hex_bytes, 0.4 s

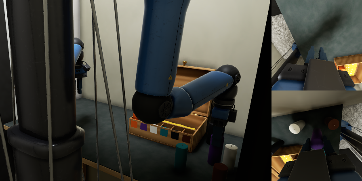R 300 366 721, 1 100 0, -49 1 -87, 43. L -277 325 1087, 0 100 0, 80 0 60, 18. Base. Camera 527, 1 27 96, 100 -4 0

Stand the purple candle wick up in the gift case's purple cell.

5BE6DC6177E87FF81FA01800800800800800800CE6800800800
